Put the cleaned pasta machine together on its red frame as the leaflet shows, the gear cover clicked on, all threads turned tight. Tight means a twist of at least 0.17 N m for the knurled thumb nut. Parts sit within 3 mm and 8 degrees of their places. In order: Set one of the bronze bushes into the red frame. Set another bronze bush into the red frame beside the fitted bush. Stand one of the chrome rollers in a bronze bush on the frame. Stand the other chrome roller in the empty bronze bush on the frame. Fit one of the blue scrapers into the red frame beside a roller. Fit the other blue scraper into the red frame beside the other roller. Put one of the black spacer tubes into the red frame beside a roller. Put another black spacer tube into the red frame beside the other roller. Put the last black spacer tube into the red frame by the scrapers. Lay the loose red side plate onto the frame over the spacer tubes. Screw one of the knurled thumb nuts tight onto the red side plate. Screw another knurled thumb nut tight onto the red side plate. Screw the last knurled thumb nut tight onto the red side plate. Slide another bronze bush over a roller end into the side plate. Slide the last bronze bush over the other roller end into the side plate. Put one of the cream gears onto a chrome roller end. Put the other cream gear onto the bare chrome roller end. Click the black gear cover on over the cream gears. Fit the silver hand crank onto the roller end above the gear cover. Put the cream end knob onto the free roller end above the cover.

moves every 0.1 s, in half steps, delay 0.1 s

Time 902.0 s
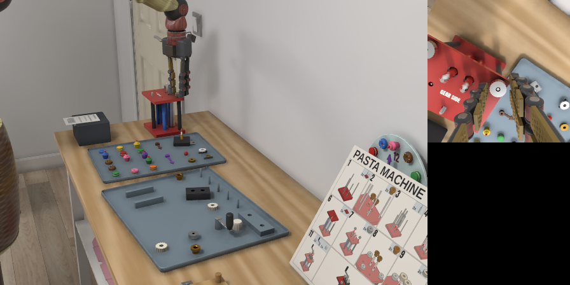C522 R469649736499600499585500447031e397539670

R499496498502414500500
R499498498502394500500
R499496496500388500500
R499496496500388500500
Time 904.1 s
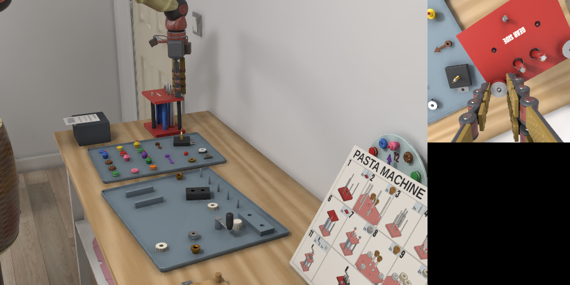C522 R469650736499600499506501600022e397539670

R499496498502508500495
R499496498502546500500
R499496496500588500500
R499496496500608500500
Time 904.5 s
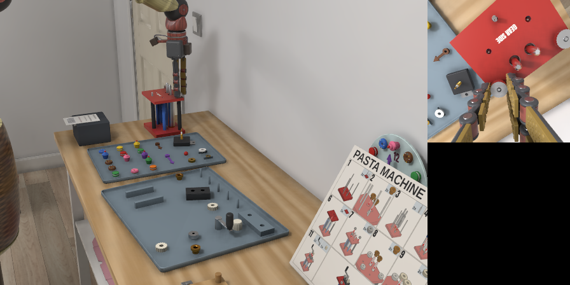C522 R469650736499600499538501592022e397539670

R499496498500612500500
R499496498500612500500
R499496498500612500500
R499496498500612500500
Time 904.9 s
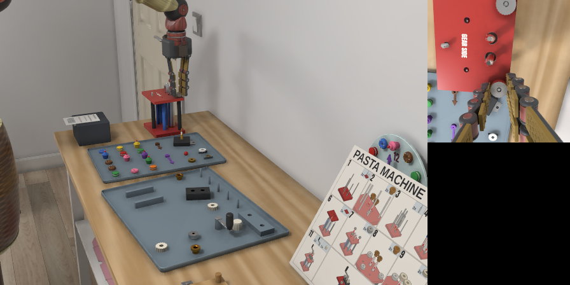C522 R468650736499600500594501534022e397539670

R499496496500612500500
R499496496500612500500
R499496496500604500500
R499496496500566500500
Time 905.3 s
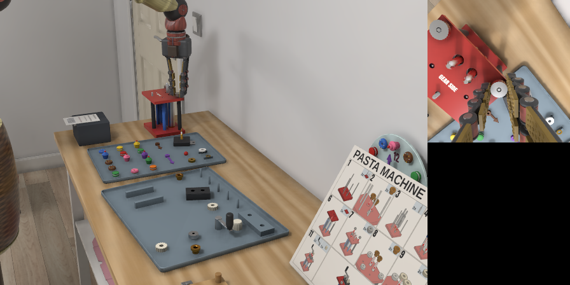C522 R468650736499600500590500455022e397539670

hold
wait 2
R501496496500500500510
R501496496500500500509
hold
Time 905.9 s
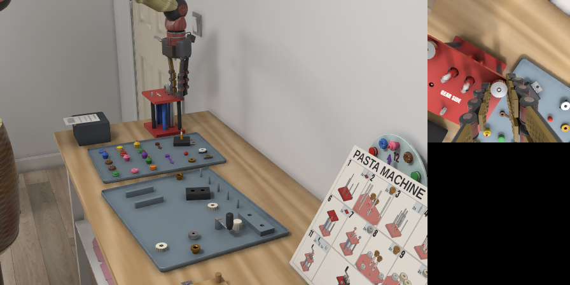C522 R468650736499600500584500446022e397539670

hold
hold
R497496497
R497496497500476500500
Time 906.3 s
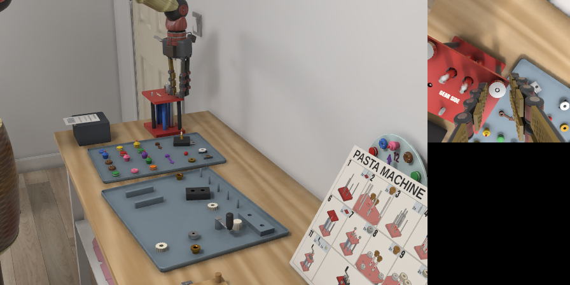C522 R469650736499600500584500446031e397539670

R497496497500432500500
R499496498500400500500
R499496498500388500500
R499496496500388500500
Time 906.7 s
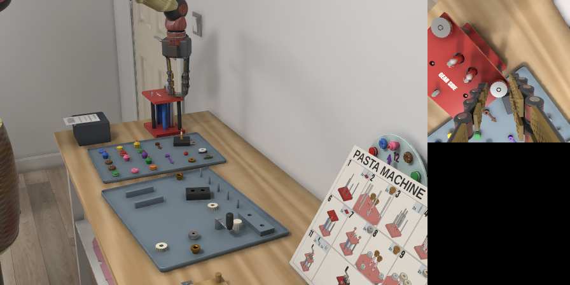C522 R469650736499600499600501497031e397539670

R499496496500388500500
R499496496502388500500
R499496496502388500500
R499496496500388500500
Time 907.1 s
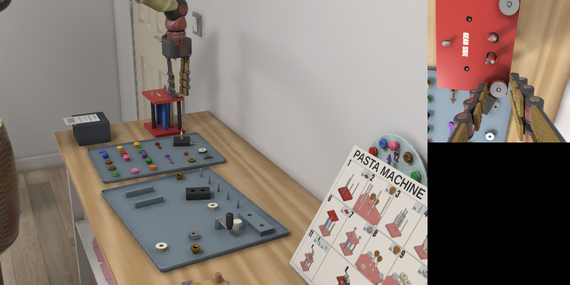C522 R469650736499600500570501572031e397539670

R499496498500388500500
R499496498500414500500
R499496496500458500500
hold
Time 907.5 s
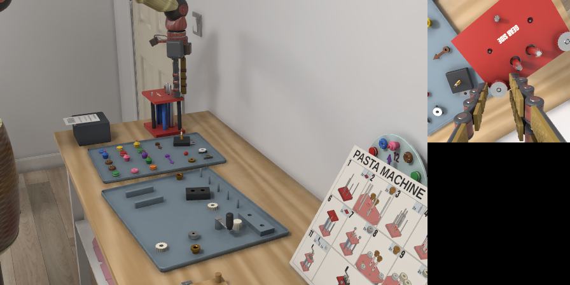C522 R469650736499600499511501599031e397539670

hold
hold
R499496498500500500486
hold
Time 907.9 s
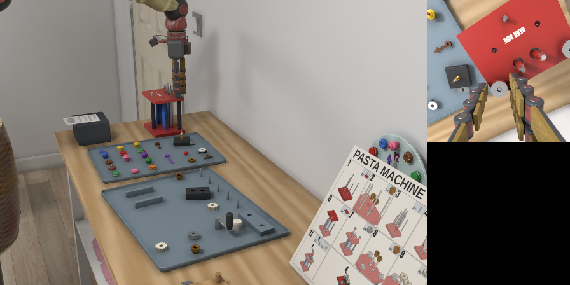C522 R469650736499600499506501600031e397539670

hold
hold
hold
hold
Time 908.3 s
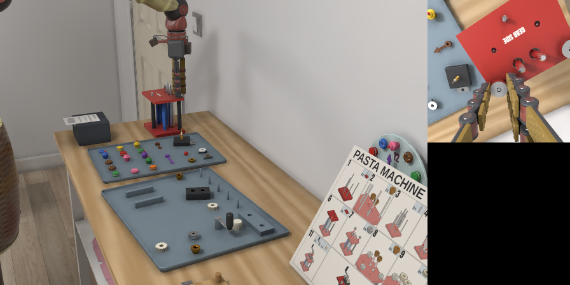C522 R469650736499600499506501600022e397539670

hold
hold
R499496496500524500500
R499496498500568500500
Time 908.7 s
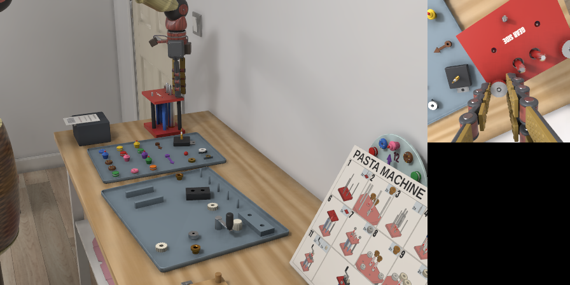C522 R469650736499600499513501599022e397539670

R499496498500600500500
R499496498500612500500
R499496498500612500500
R499498498500612500500
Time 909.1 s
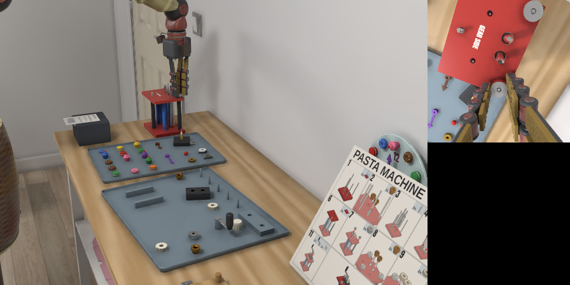C522 R469650736499600499579501561022e397539670

R499498498500612500500
R499498498500612500500
R499498498500612500500
R499498498500612500500
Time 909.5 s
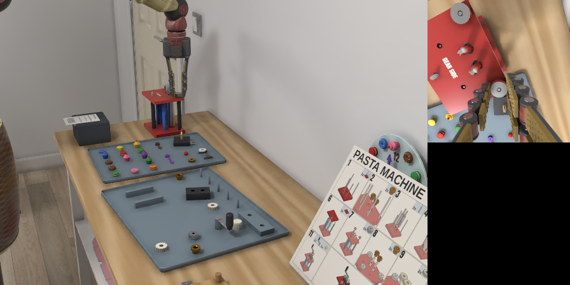C522 R468650736499600500599501483022e397539670

R499498496500586500500
R499498496500542500500
R499498496500512500500
hold
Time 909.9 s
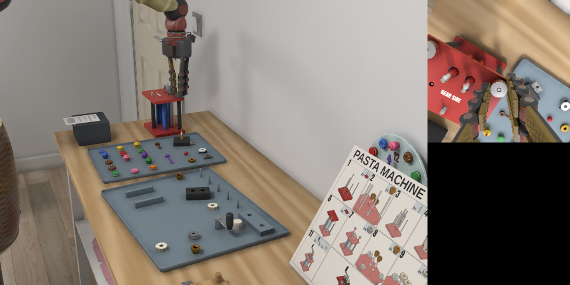C522 R468650736499600500584501446022e397539670

hold
R499498496500500500510
R499498496500500500509
hold
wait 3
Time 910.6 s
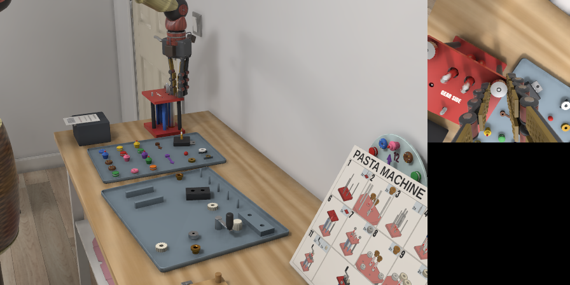C522 R468650736499600500584501446027e397539670

R499494498
hold
R499494498500474500500
R499496498500430500500
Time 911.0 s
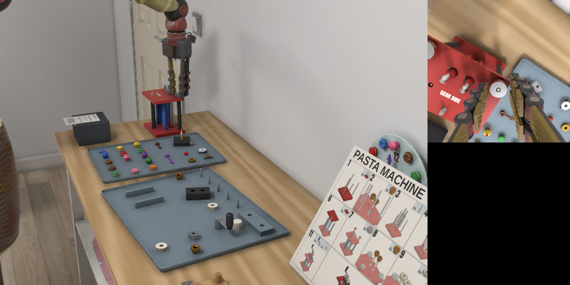C522 R468650736499600500585501448031e397539670

R499496498500400500500
R499496496500390500500
R499496496502388500500
R499496496502388500500
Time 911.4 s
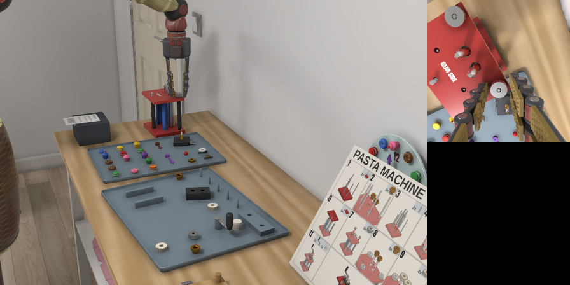C522 R469650736499600499598501518031e397539670

R499496496500388498500
R499496498500388498500
R499496498500388500500
R499496498500390500500
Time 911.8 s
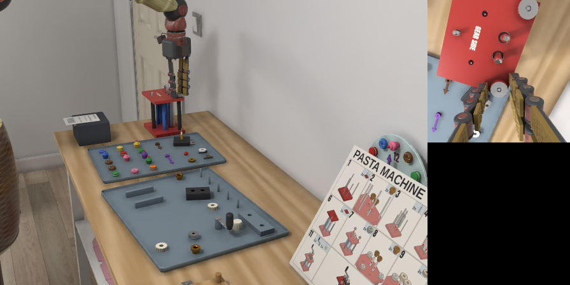C522 R468650736500600499553501585031e397539670

R499496496500414500500
R499496496500456500500
hold
hold
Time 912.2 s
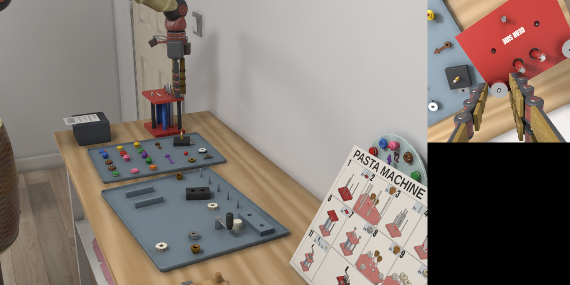C522 R469650736500600499506501600031e397539670

hold
R499496498500500500487
hold
hold
hold
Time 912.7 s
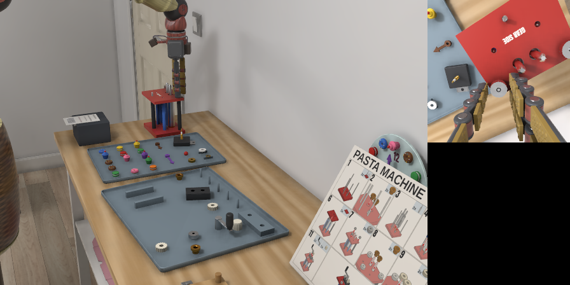C522 R469650736500600499506501600030e397539670

hold
hold
hold
R499496498502500500495
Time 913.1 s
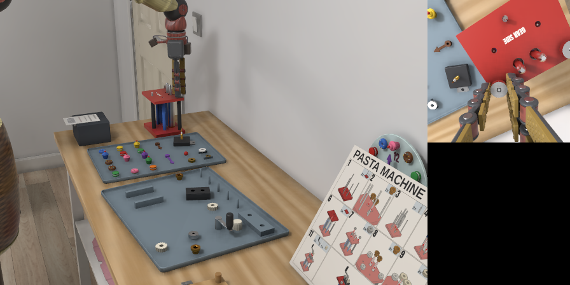C522 R469650736500600499506501600022e397539670

R499496498502522500500
R499496498500558500500
R499496498500584500500
R499496498500592500500
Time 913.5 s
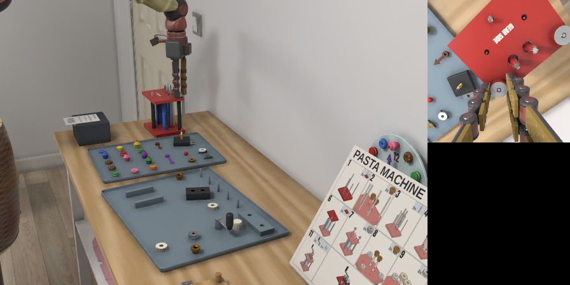C522 R469650736499600499541501591022e397539670

R499496498502592500500
R499496498502592500500
R499496498500594500500
R499496498500594500500
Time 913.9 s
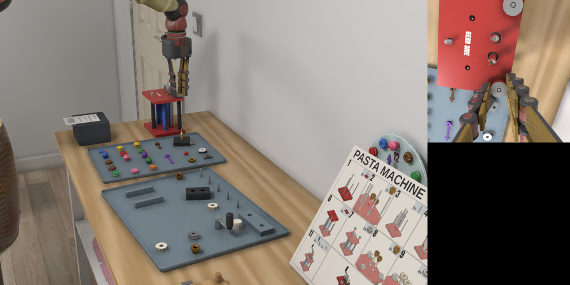C522 R468650736499600499590501544022e397539670

R499496498500594500500
R499496498500594500500
R499496496500592500500
R499496496500592500500
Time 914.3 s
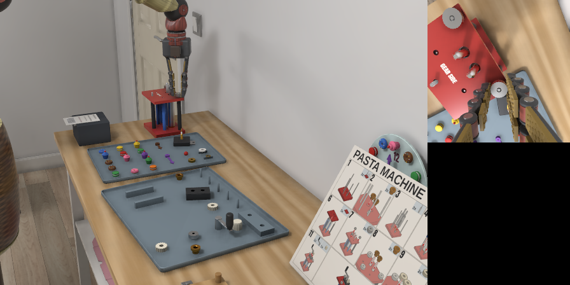C522 R468650736499600499599501485022e397539670

R499496496500572500500
R499496496500536500500
hold
hold
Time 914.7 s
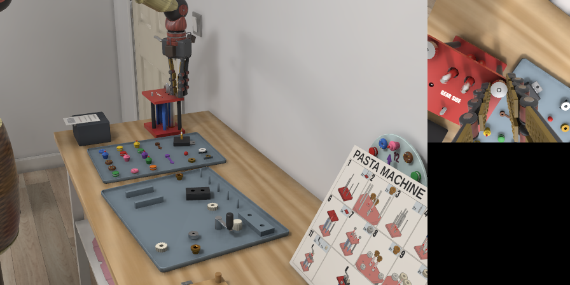C522 R468650736499600500584501446022e397539670

R499496496500500500510
R499496496500500500509
hold
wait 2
R499496498
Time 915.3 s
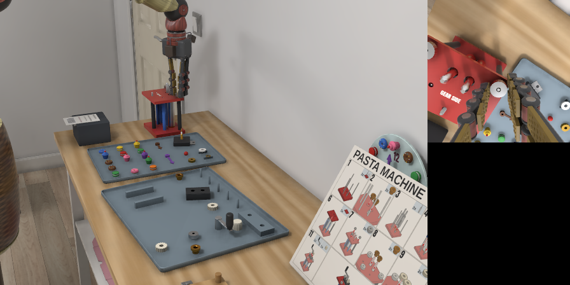C522 R469650736499600500584501446031e397539670

R499496498500492500500
R499496498500454500500
R499496498500412500500
R499496498500392500500
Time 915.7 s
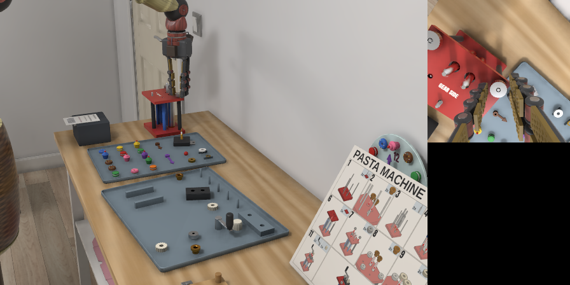C522 R469650736499600499597501476031e397539670

R497496495502390500500
R497496495502388500500
R499496496500388498500
R499496498500388498500
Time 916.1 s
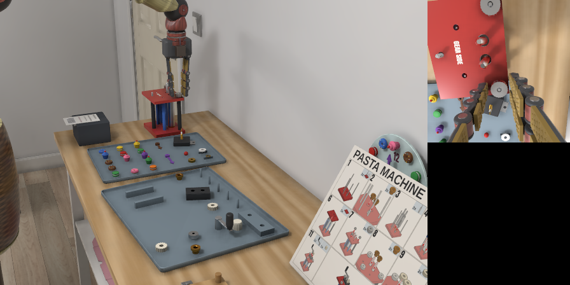C522 R468650736500600499583501556031e397539670

R499496498500388500500
R501496496500388500500
R501496496500396500500
R499496496500434500500
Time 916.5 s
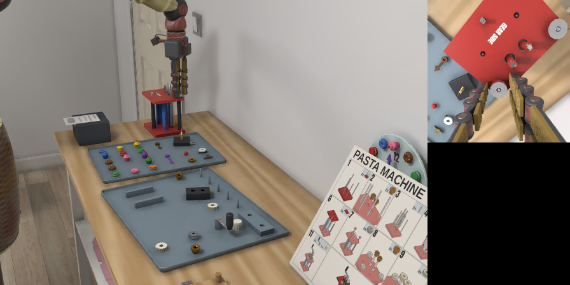C522 R469650736500600499526501597031e397539670

hold
hold
hold
R499496498500500500487
hold
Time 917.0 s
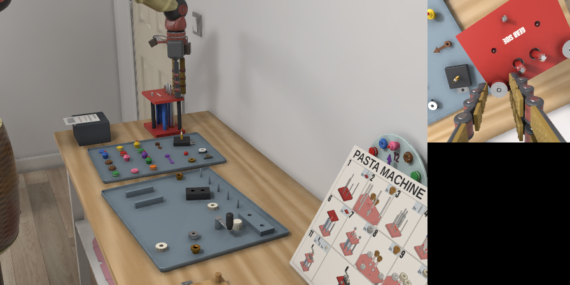C522 R469650736500600499507501600031e397539670

hold
hold
hold
hold
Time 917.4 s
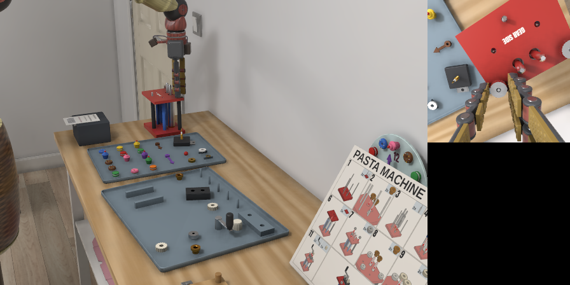C522 R469650736500600499507501600023e397539670

hold
hold
R499496498502524500495
R499496498502568500500
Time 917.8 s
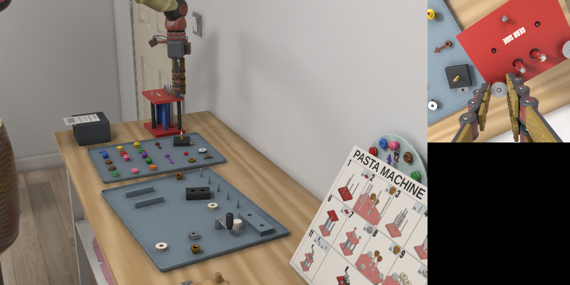C522 R469650736499600499513501599022e397539670

R499496498500600500500
R499496498500612500500
R499496498500612500500
R499496498500612500500
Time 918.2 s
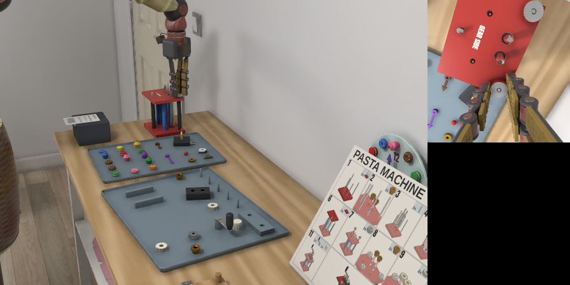C522 R468650736499600499579501561022e397539670

R499496498500612500500
R499496496500612500500
R499496496500612500500
R499496496500612500500
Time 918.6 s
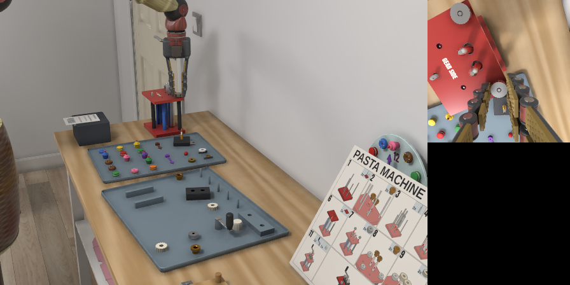C522 R468650736499600499599501483022e397539670

R499496496500586500500
R499496496500542500500
R499496496500512500500
hold
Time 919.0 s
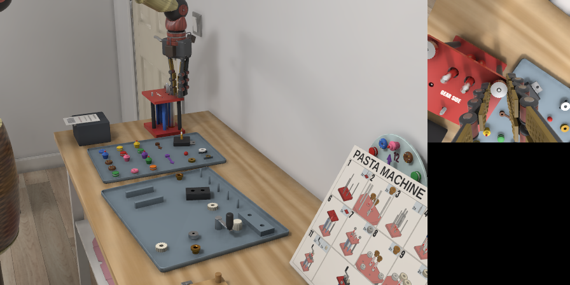C522 R468650736499600500584501446022e397539670

hold
R499496496500500500510
R499496496500500500509
hold
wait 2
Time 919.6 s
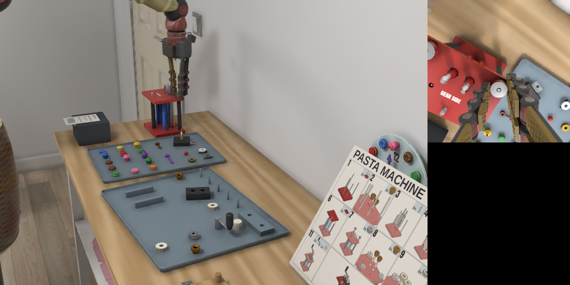C522 R469650736499600499584500446029e397539670

hold
R499496498500474500500
R499496498500430500500
R499496498500400500500
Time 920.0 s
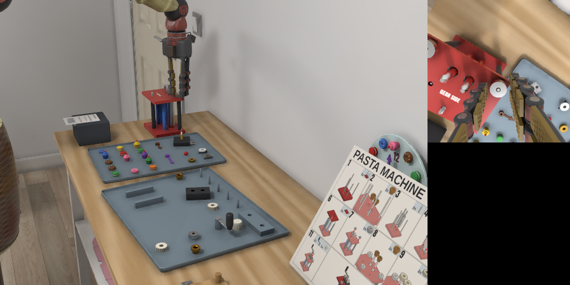C522 R469650736499600499591501458031e397539670

R497496497502390500500
R497496495502388500500
R499496496500388498500
R499496496500388498500
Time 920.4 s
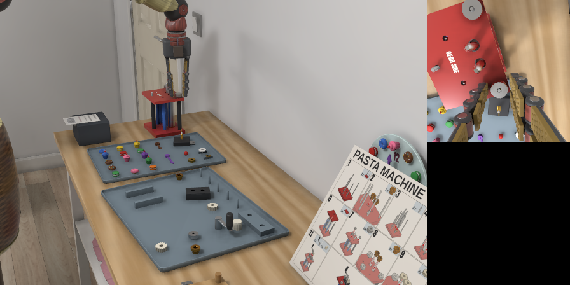C522 R468650736499600499593501537031e397539670

R499496498500388500500
R500496498500388500500
R500496498500388500500
R499496496500414500500
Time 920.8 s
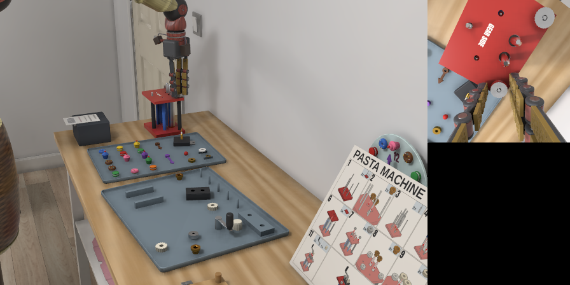C522 R469650736500600499535501594031e397539670

R497496495500458500500
hold
hold
hold
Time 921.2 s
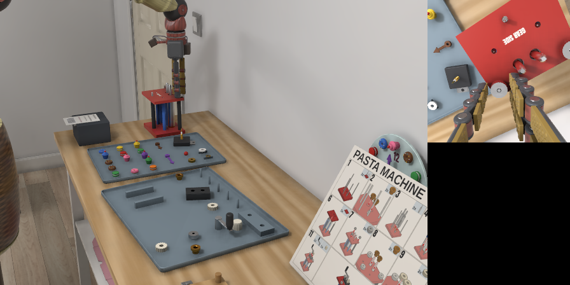C522 R468650736500600499507501600031e397539670

R500496498502500500487
hold
R499496496500500500500
hold
hold
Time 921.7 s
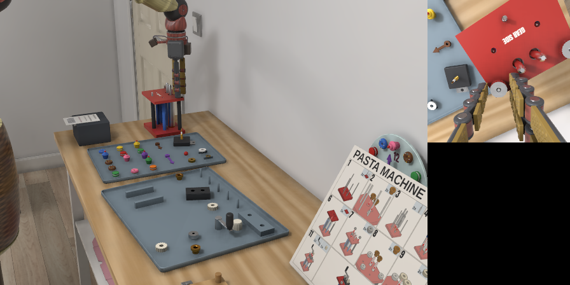C522 R469650736500600499506501600027e397539670

hold
hold
hold
R499496498500526500495
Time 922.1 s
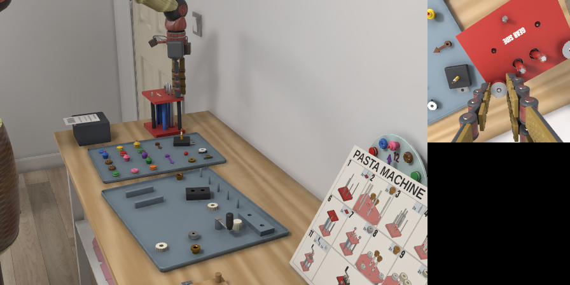C522 R468650736500600499506501600022e397539670

R499496498500570500500
R500496498500600500500
R501496496500610500500
R501496496500612500500
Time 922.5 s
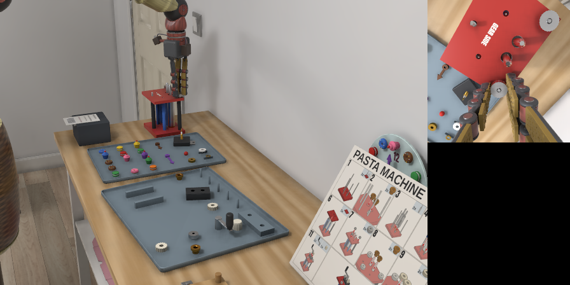C522 R468650736499600499565501576022e397540670

R499496496500612500500
R499496496500612498500
R499496496500612498500
R499496496500612500500
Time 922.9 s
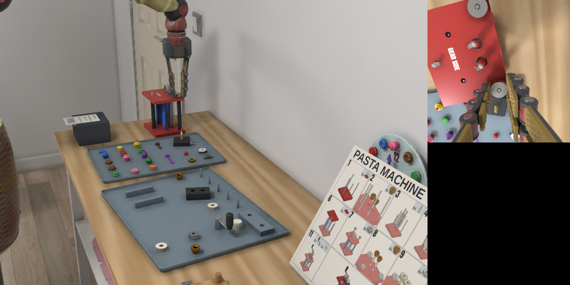C522 R468650736499600499599501514022e397539670

R499498496500612500500
R499496496500586500500
R499496496500542500500
R499496496500512500500
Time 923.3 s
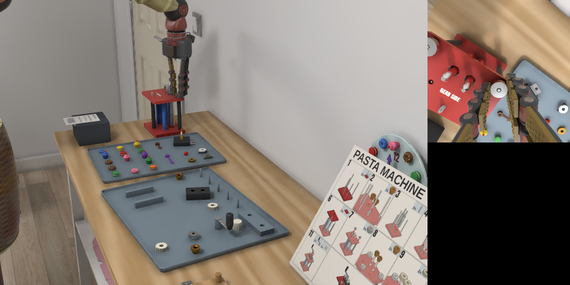C522 R469650736499600500585501447022e397539670

hold
hold
R499496496500500500510
R499496496500500500509
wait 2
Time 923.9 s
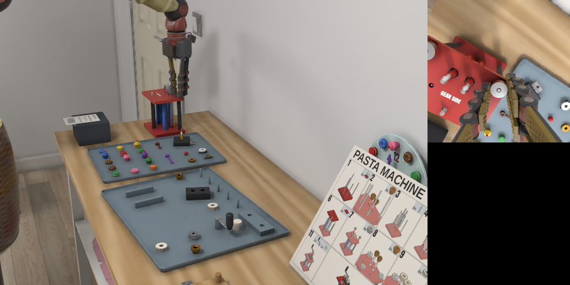C522 R469650736499600500584501446024e397539670

hold
hold
R499498498500476500500
R499496498500432498500
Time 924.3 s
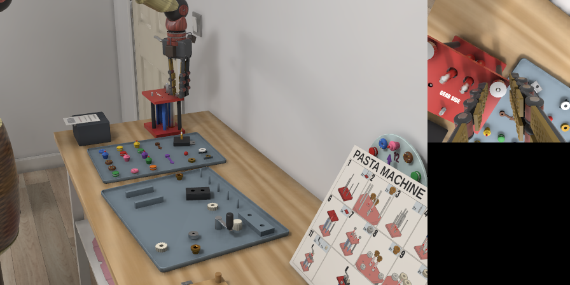C522 R469650736499600499588501452031e397539670

R499496498500400498500
R499494498500388500500
R499496496500388500500
R499498496502388500500
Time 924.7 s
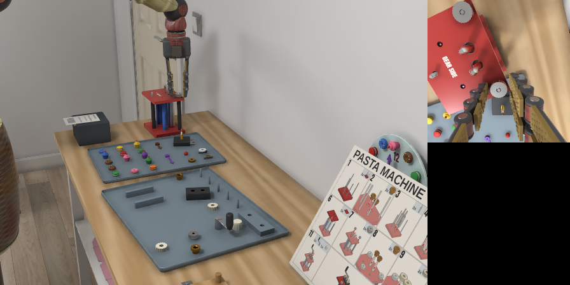C522 R469650736500600499596500527031e397539670

R499498496500388500500
R499496498500388500500
R499494498500388500500
R499496496500388500500
